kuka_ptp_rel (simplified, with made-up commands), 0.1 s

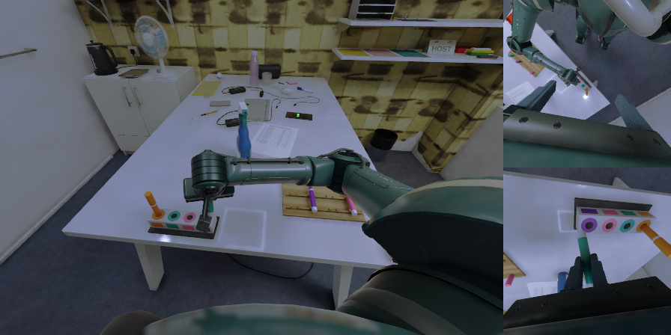R joints 58 34 -70 117 37 -97 88, 473 -117 134, 49 -6 -87, 27 96 9, 15. L joints 156 0 -99 58 -26 115 -112, 287 -31 613, 0 0 -100, 0 100 0, 110. Torso joints 379. Base. Head -30 41. Camera 103 -42 555, 66 -37 -65, -49 -87 0

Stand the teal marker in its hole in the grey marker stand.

R: PTP_REL {A1 0.61, A2 -3.61, A3 -2.36, A4 -1.08, A5 -4.64, A6 -1.02, A7 0.74}
R: GRIP(0.2)
L: PTP_REL {A1 0.00, A2 -0.06, A3 0.00, A4 -0.13, A5 -0.01, A6 0.07, A7 -0.03}
